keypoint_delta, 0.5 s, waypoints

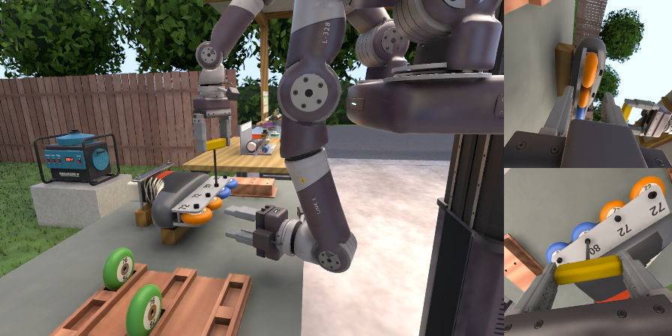R -106 122 744, 0 100 0, -59 0 -81, 84. L -48 264 552, -85 0 52, 0 -100 0, 42. Base. Camera 353, -1 25 97, 100 2 0

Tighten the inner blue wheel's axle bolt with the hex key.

R501500500527501447471500555 L501500501499500498499500499 B500500500
